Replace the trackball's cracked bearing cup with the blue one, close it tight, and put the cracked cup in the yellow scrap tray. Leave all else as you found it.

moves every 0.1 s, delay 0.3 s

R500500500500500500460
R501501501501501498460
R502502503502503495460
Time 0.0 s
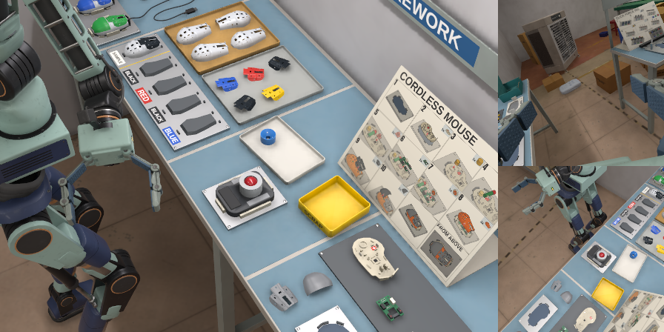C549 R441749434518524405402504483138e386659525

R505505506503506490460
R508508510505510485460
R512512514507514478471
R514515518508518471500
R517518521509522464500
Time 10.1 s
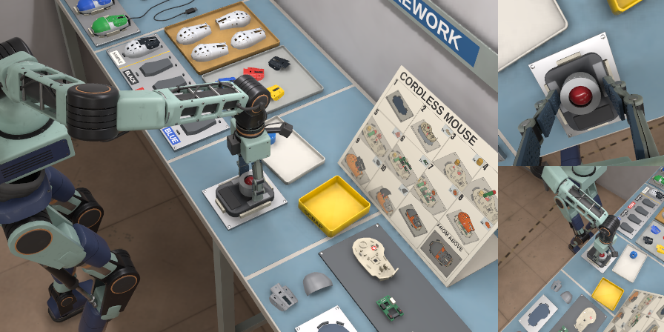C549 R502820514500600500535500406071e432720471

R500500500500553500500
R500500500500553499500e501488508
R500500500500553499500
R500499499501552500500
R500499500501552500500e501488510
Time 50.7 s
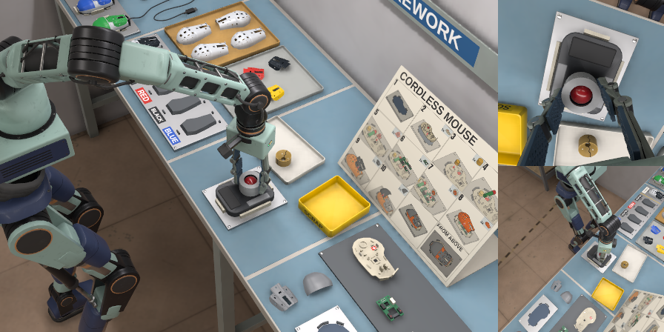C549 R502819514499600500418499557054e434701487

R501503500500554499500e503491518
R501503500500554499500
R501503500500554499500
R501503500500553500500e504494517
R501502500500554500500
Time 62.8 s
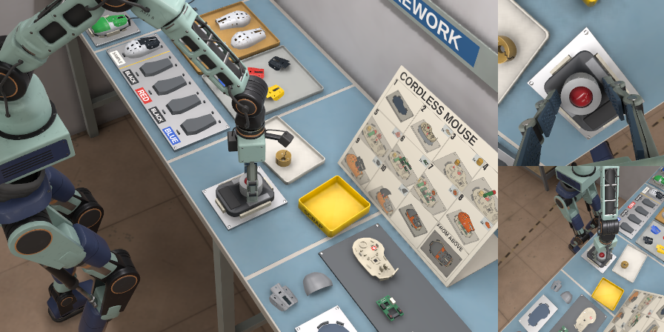C549 R502822514500600500506500400070e440690528

R500482500e494492510
R501473502500499500500e489487509
R503472505500499497500
R508480511501498493500
R513490517501497489500
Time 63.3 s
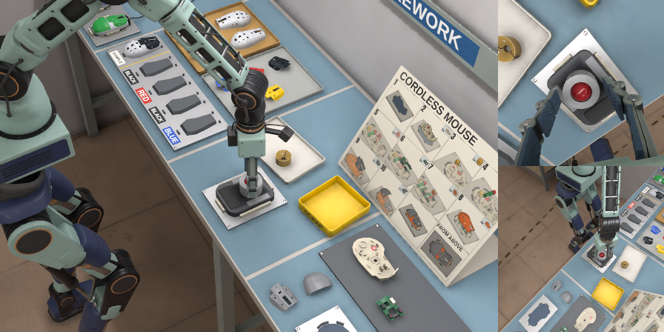C549 R502816514500600500506500400070e438688530

R517496523501496485500
R519500527502495482486
R520501528503495481500
R520501526503495482500
R520501526503495483500
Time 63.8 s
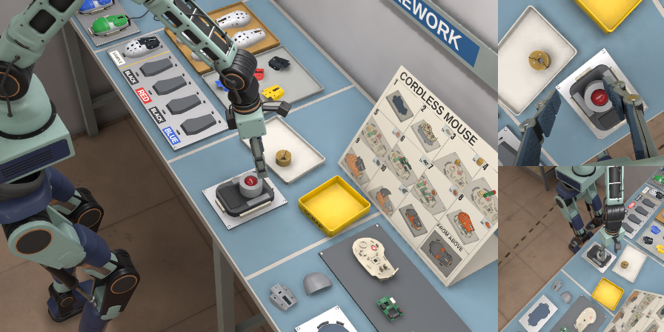C549 R508808523520598502512500401070e431680533

R518503524503496484500
R515506521503496485500
R512511516503497489500
R508518510502498493500
R504521506502499496500
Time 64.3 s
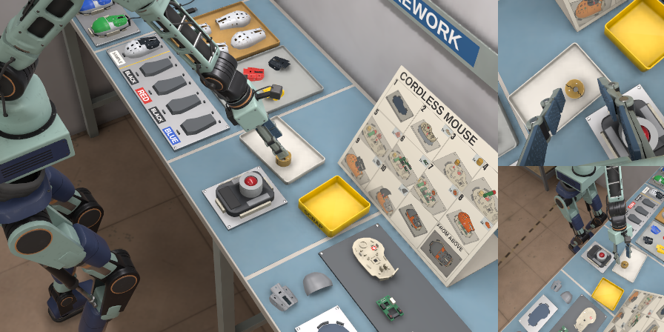C549 R519810537549586510520499402056e429679526

R501516502
R500508500
hold
R500501500
hold
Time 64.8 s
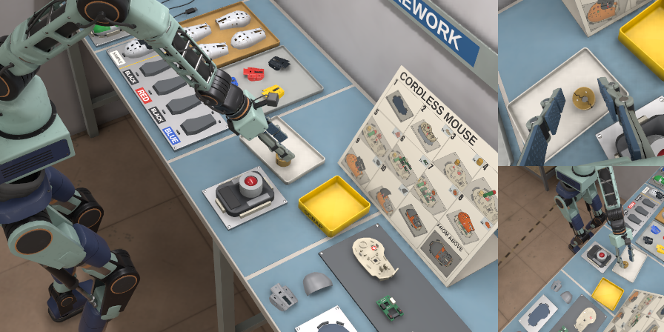C549 R522818541557581513523500403056e436687514

hold
R500505500
R500511500
R499512500
R499509500
